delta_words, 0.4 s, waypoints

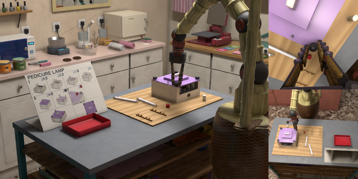R 248 705 2268, -1 100 1, 95 2 -31, 25. Base. Camera 844, 0 31 95, 100 0 0

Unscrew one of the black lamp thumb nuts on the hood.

R right 2 up 1 ccw 20 tipright 1 open 15 B500500500
